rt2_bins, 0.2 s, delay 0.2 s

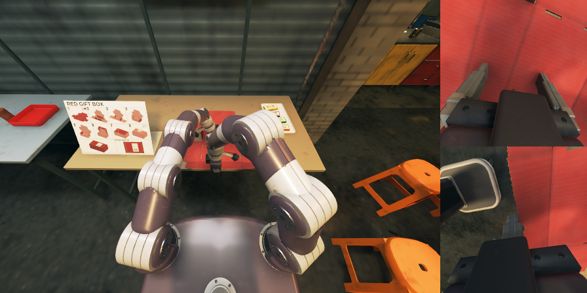R 386 18 51, -2 -1 -100, 100 -1 -2, 0. L 612 8 19, 6 -37 -93, -99 -16 0, 93. Base. Head 0 51. Camera 13 0 706, 62 0 -78, 0 -100 0

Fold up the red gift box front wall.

0 140 125 132 128 119 128 255 128 128 128 128 128 128 0 128 128 128 128 128
